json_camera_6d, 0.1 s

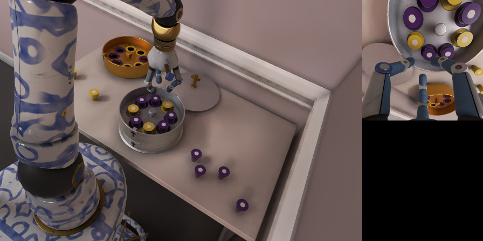R -65 -111 788, -13 63 77, -95 -30 9, 38, tips 0 -27 147, 23 13 147, -23 14 147. Base. Camera 664, 14 -63 -77
{"arm": {"position": [-0.065, -0.111, 0.788], "rotation": [-0.288, 0.718, -0.634, -0.949, -0.303, 0.088], "gripper": 0.038, "thumb": [0.000, -0.027, 0.147], "index": [0.023, 0.013, 0.147], "middle": [-0.023, 0.014, 0.147]}, "base": [0.000, 0.000, 0.000]}

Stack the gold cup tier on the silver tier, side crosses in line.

{"arm": {"position": [-0.096, -0.148, 0.816], "rotation": [-0.378, 0.686, -0.622, -0.916, -0.375, 0.143], "gripper": 0.038, "thumb": [0.000, -0.027, 0.147], "index": [0.023, 0.013, 0.147], "middle": [-0.023, 0.014, 0.147]}, "base": [0.000, 0.000, 0.000]}
